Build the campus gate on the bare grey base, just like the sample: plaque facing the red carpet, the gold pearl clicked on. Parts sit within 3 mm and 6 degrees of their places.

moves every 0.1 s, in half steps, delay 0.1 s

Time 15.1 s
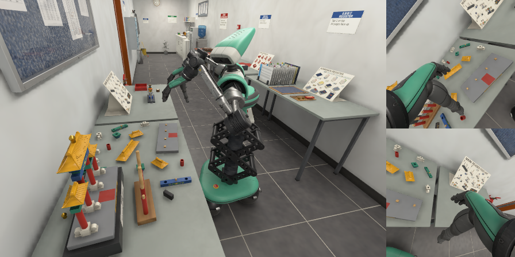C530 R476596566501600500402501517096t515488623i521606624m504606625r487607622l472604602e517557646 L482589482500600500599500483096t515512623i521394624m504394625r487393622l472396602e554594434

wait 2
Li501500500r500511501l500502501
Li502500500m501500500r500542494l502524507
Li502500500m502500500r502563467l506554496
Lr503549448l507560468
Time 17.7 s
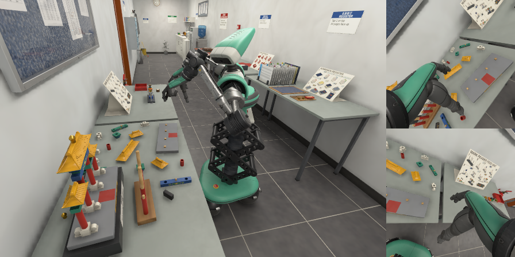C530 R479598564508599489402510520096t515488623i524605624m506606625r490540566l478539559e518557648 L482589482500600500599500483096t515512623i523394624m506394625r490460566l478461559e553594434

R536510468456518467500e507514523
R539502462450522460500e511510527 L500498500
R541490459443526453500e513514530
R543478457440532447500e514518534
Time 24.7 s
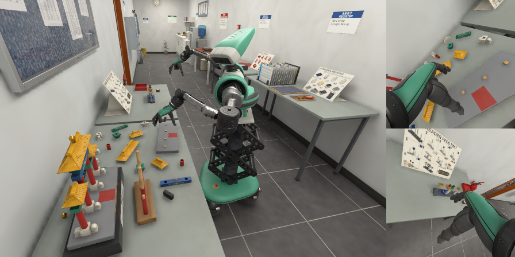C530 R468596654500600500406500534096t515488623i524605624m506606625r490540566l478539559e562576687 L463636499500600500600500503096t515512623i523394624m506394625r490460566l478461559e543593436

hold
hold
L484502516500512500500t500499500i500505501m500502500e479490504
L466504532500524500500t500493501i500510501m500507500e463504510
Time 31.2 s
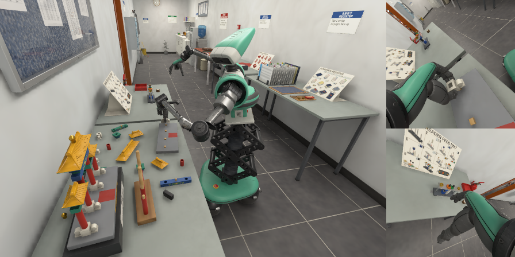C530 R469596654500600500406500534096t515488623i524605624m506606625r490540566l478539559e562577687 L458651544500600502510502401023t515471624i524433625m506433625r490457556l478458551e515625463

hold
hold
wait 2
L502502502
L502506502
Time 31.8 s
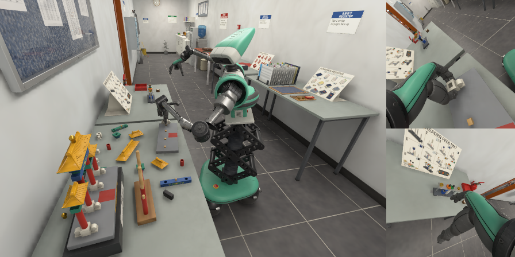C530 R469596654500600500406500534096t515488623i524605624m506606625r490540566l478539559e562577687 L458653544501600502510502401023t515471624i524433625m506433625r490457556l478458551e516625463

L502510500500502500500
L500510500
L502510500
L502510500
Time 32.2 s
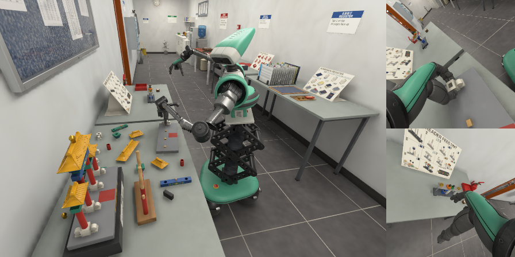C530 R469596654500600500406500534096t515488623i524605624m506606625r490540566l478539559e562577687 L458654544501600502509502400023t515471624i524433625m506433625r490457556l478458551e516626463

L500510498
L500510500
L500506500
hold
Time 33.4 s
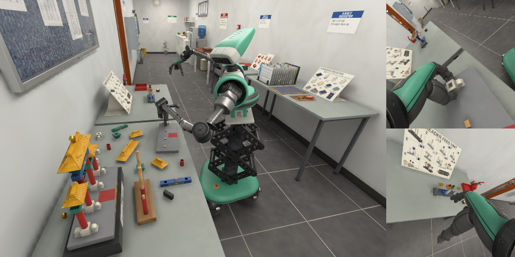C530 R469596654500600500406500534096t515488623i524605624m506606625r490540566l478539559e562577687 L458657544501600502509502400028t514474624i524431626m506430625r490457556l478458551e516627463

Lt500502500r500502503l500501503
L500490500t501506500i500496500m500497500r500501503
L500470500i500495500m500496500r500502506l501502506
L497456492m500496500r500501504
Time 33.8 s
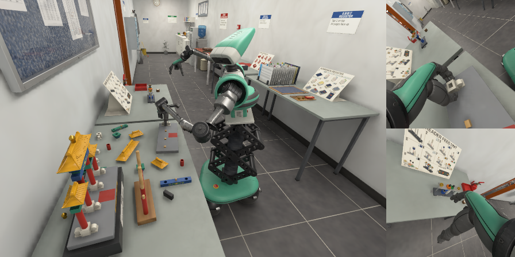C530 R469597654500600500406500534096t515488623i524605624m506606625r490540566l478539559e562577687 L458656544501600502509502400035t515478624i524428626m506428625r490458559l478459554e516627463

L490456479t500505500i500496500m500495500l500500503
L484464468498500502500r500500502l500500502
L480476461r500500502
L484486468r500500502
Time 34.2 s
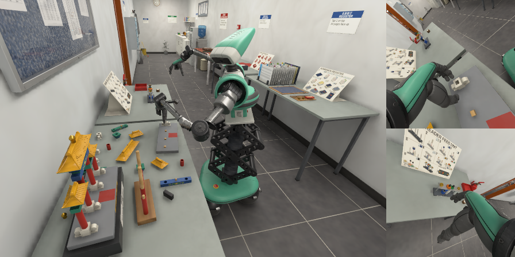C530 R469596654500600500406500534096t515488623i524605624m506606625r490540566l478539559e562577687 L455648539500600501509501400046t515483624i524423626m506423625r490459563l478461558e515623462

L490492483r500500502l501500501
hold
Lr500501501
hold
B502503500
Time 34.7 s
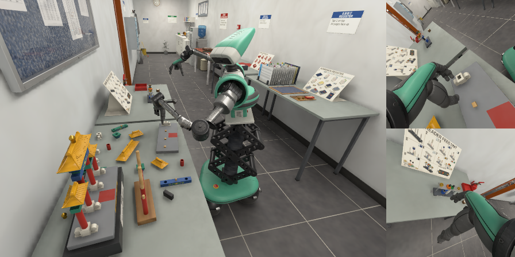C530 R469597654500600500406500534096t515488623i524605624m506606625r490540566l478539559e562577687 L453646536500600501509501400046t515484624i524423626m506422625r490459565l479461559e515622461

B507512500
B514525500
B522537500
B527546500
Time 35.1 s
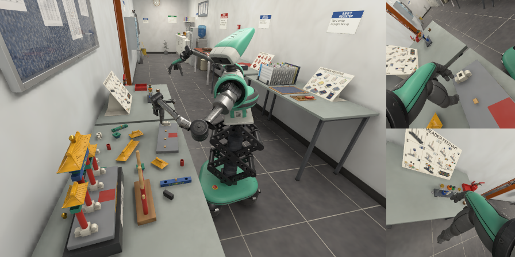C530 R466596652499600500406500534096t515488623i524605624m506606625r490540566l478539559e558577683 L451646533499600500509500400046t515484624i524423626m506422625r490460566l479461559e511622457

B530551500
B530551500
B527546500
B522537500
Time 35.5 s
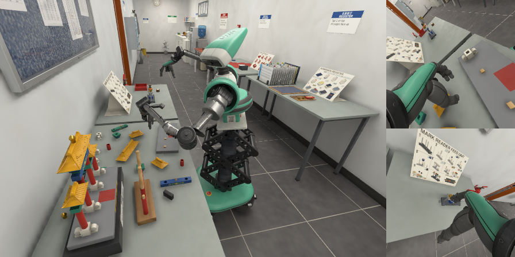C530 R450597632500600500406500534096t515488623i524605624m506606625r490540566l478539559e543577665 L435647514500600501509501400046t515484624i524423626m506422625r490460566l479461559e496622439

B514525500
B507512500
hold
hold
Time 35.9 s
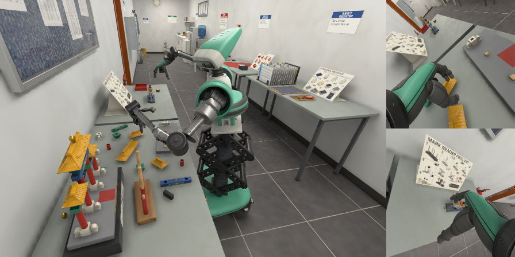C530 R441597622500600501406500534096t515488623i524605624m506606625r490540566l478539559e535577655 L426647504500600501509501400046t515484624i524423626m506422625r490460566l479461559e488622430

hold
hold
hold
hold
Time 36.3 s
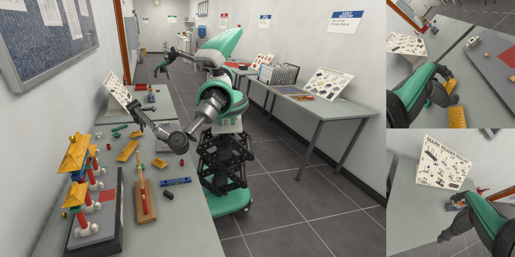C530 R442597623500600500406500534096t515488623i524605624m506606625r490540566l478539559e535577655 L427647505500600501509501400046t515484624i524423626m506422625r490460566l479461559e488622430

hold
L484498480500490500500
L465498456500480500500
L445498433500470500500
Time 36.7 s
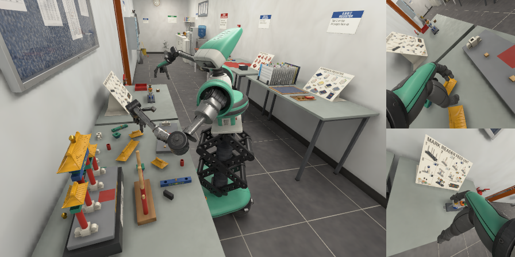C530 R442597623500600500406500534096t515488623i524605624m506606625r490540566l478539559e535577655 L426646504500600501512501401047t515484624i524423626m506422625r490460566l479461559e488622429

L437496422500466500500
L433496418500462500500
L431494415498462502500
L431496415498462500500
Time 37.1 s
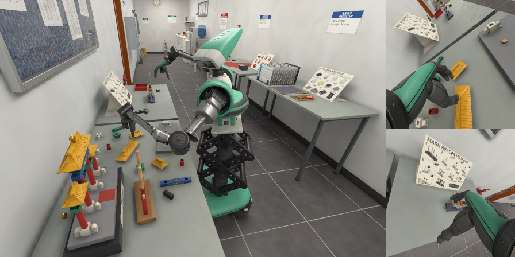C530 R442596623500600500406500534096t515488623i524605624m506606625r490540566l478539559e535577655 L413646489500600501534501406047t515484624i524423626m506422625r490460566l479461559e489619426

L429496415500462500500
L429496415500460502500
L431496415498460502500
L431494415498462502500
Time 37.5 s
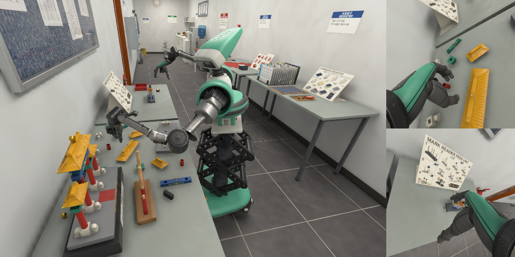C530 R442596623500600500406500534096t515488623i524605624m506606625r490540566l478539559e535577655 L399646472501600501558500419047t515484624i524423626m506422625r490460566l479461559e488617426

L431496417498462500500
L433502420498462500500
L438508424498464502500
L449520438498472502500
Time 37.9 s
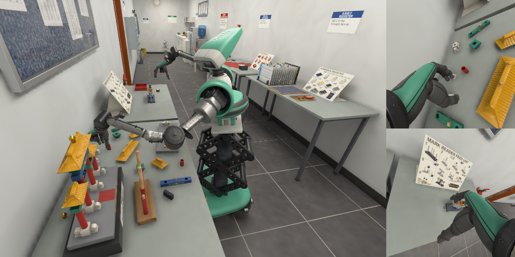C530 R442596623500600500406500534096t515488623i524605624m506606625r490540566l478539559e535577655 L385645455501600500578499437047t515484624i524423626m506422625r490460566l479461559e482613429

L461528453498480502500
L477534475498488502500
L489530489
L498520498
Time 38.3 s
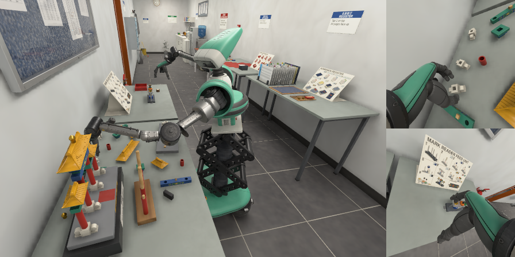C530 R442597623500600500406500534096t515488623i524605624m506606625r490540566l478539559e535577655 L376650445501600500587499450047t515484624i524423626m506422625r490460566l479461559e478612433

hold
hold
hold
L517480512
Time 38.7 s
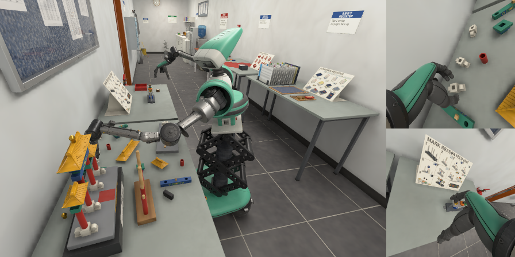C530 R442596623500600500406500534096t515488623i524605624m506606625r490540566l478539559e535577655 L376653445500600499587499451047t515484624i524423626m506422625r490460566l479461559e478613433

L533458524
L548436534
L556424539e537486456
L562418542
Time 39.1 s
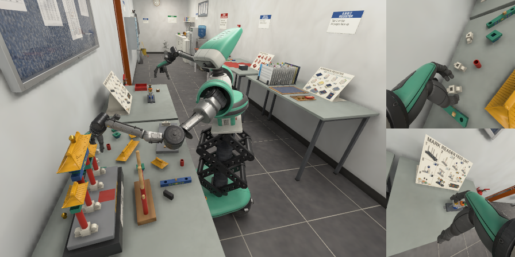C530 R442597623500600500406500534096t515488623i524605624m506606625r490540566l478539559e535577655 L381646449500600499587500451047t515484624i524423626m506422625r490460566l479461559e483613428

L565418544
L565416546
L565414546502502498500
L565414544
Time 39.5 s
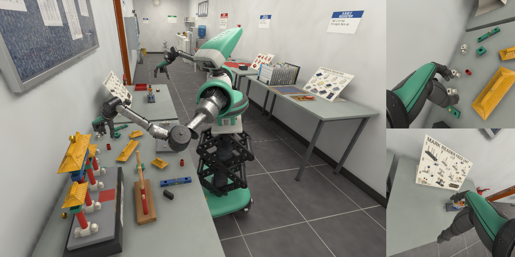C530 R442597623500600500406500534096t515488623i524605624m506606625r490540566l478539559e535577655 L394629457499600499587500451047t515484624i524423626m506422625r490460566l479461559e490609420

L565414544
L563414544
L563414544
L560420541
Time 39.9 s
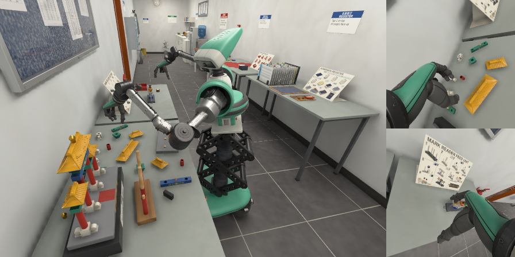C530 R442596623500600500406500534096t515488623i524605624m506606625r490540566l478539559e535577655 L409610467499600499587500450047t515484624i524423626m506422625r490460566l479461559e492604417

L554428537
L547440532
L537452525
L520472514
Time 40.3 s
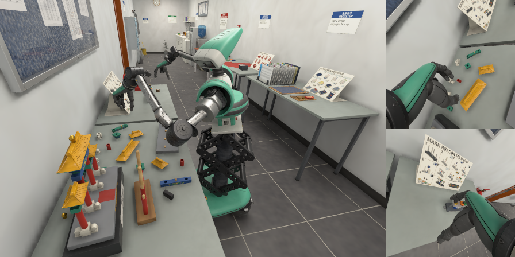C530 R442596623500600500406500534096t515488623i524605624m506606625r490540566l478539559e535577655 L419597474500600500587500450047t515484624i524423626m506422625r490460566l479461559e490601418

hold
hold
L500500500
B500501501
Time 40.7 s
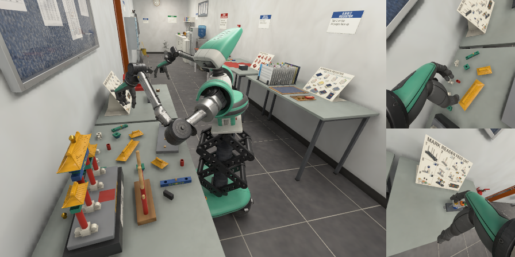C530 R442597623500600500406500534096t515488623i524605624m506606625r490540566l478539559e535577655 L421594475500600500587500450047t515484624i524423626m506422625r490460566l479461559e488600418

B499503507
B496506519
B492511534
B488516547
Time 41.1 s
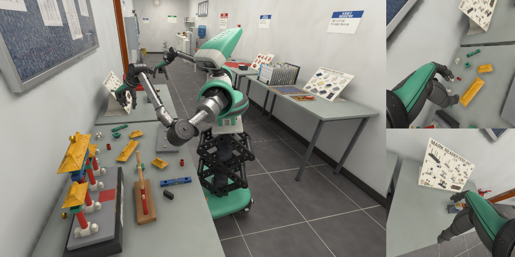C530 R439597618500600500405500531096t515488623i524605624m506606625r490540566l478539559e533577654 L423594469500600499588499453047t515484624i524423626m506422625r490460566l479461559e491600416

B486519558
B484522567
B482524574
B480525578
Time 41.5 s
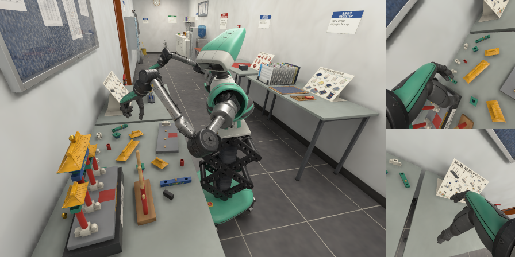C530 R430597587500600500401500514096t515488623i524605624m506606625r490540566l478539559e517577640 L440594438500600500595500469047t515484624i524423626m506422625r490460566l479461559e513600399

B480525580
B481525578
B482523573
B484521565
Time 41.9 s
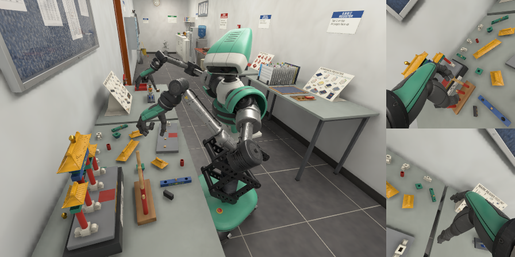C530 R427596546500600500400500492096t515488623i524605624m506606625r490540566l478539559e500577617 L469594403500600500600500491047t515484624i524423626m506422625r490460566l479461559e549600381

B487518555
B490514542
B493509529
B497505515
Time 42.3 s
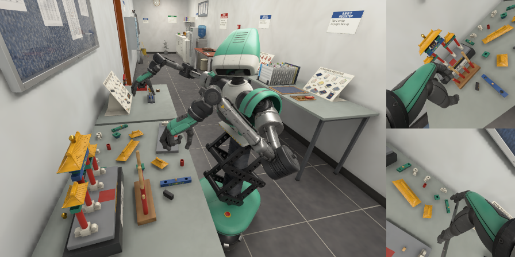C530 R430596520500600501403500478096t515488623i524605624m506606625r490540566l478539559e490577599 L492594384500600500600500505047t515484624i524423626m506422625r490460566l479461559e577600374

B501503510
B504504516
B507508530
B510512543
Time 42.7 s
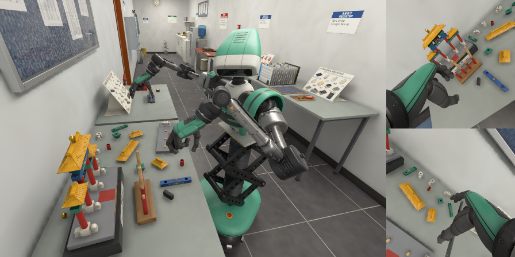C530 R429597512500600500404500473096t515488623i524605624m506606625r490540566l478539559e487577593 L497594380500600500600500510047t515484624i524423626m506422625r490460566l479461559e584600372

B513516555
B516519565
L500500498 B517521573
B518522578
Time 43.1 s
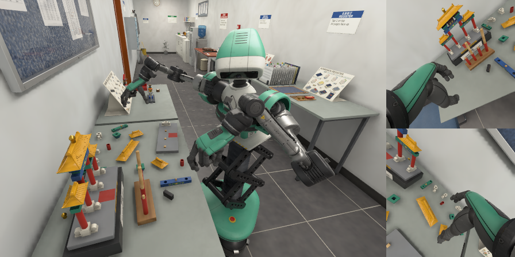C530 R427596478500600500409500458096t515488623i524605624m506606625r490540566l478539559e473577571 L516594359500600500597500526047t515484624i524423626m506422625r490460566l479461559e601600366

B518522580
B518522578
B516521574
B515519568
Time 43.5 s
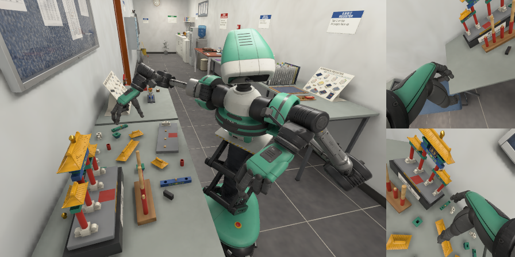C530 R433597434500600500421500439096t515488623i524605624m506606625r490540566l478539559e457577535 L547594337500600500589500546047t515484624i524423626m506422625r490460566l479461559e628600364

B514516558
B511513546
B508509533
B504505519
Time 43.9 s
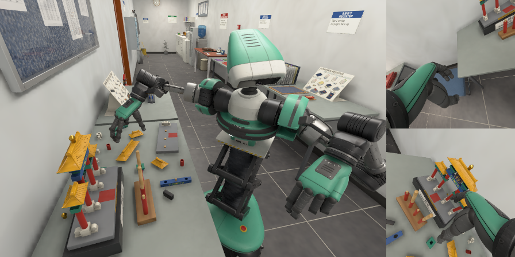C530 R443597404500600500431500427096t515488623i524605624m506606625r490540566l478539559e451577505 L571594326500600500580500559047t515484624i524423626m506422625r490460566l479461559e648600365

hold
hold
hold
hold
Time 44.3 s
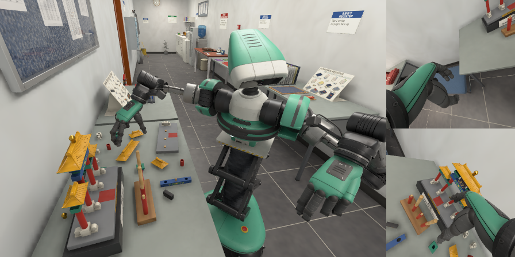C530 R445596401500600500433500426096t515488623i524605624m506606625r490540566l478539559e451577500 L574594326500600500579500561047t515484624i524423626m506422625r490460566l479461559e652600366

hold
hold
hold
hold
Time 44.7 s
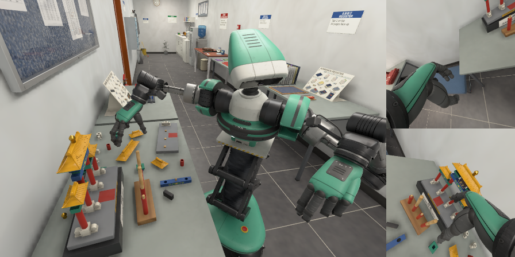C530 R445597401500600500433500426096t515488623i524605624m506606625r490540566l478539559e451577500 L574594325500600500579500561047t515484624i524423626m506422625r490460566l479461559e652600366

R480510516500514500500t500505501i500491501m500494500
R458520533500528500500t500511501i500486501m500489500
R444528544500538500500t500511501i500487500m500488500
R442528548500540500500t500512500i500489500m500488500
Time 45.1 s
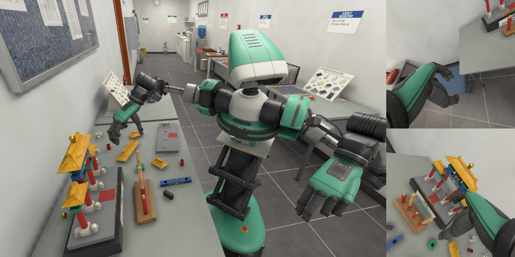C530 R440599405500600500424500435085t515496624i524593625m506598625r490540566l478539559e451578502 L574594325500600500579500561047t515484624i524423626m506422625r490460566l479461559e652600366

R440530547500540500500t500512500i500488500m500488500
R440528547500540500500t500512500i500489500m500488500
R440528545502542500500t500511500i500495500m500490500
R440528545502542500500t500504500i500497500m500495500
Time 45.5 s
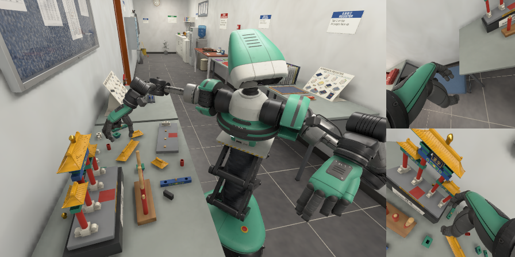C530 R428605415500600500409500459055t515511624i524579625m506582625r490540566l478539559e452580508 L574594325500600500579500561047t515484624i524423626m506422625r490460566l479461559e652600366

R440530545502540500500t500503500m500497500
R439530543500540500500t500502500i500498500
R437528541500540500500t500510499i500494499m500494499r500501498l501501498
R435530537500540500500t500502500i500499500m500499500r500501500l501500500
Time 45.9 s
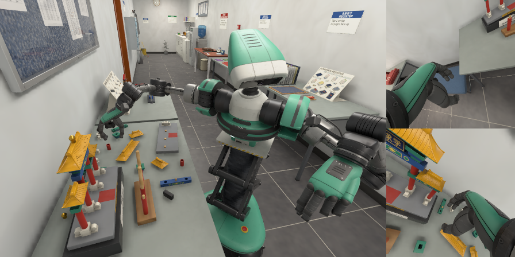C530 R415611424500600500401500487047t515516624i524577625m506578625r490540566l478539559e453582510 L574594325500600500579500561047t515484624i524423626m506422625r490460566l479461559e652600366

R434530534502540500500t500498500i500502500m500501500r500500501
R432530532502542502500l500500501
R430528528500542502500t500498500e493496477
R430528526500540500500
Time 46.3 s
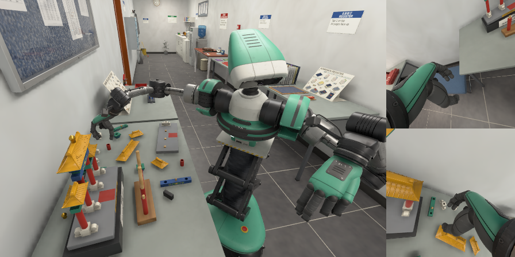C530 R402618431500600501401500516047t515516624i524578625m506578625r490540566l479539559e452583508 L574594325500600500579500561047t515484624i524423626m506422625r490460566l479461559e652600366

R430526526500540500500
R430530526500540502500
R431532524500540502500
R435538523500540502500
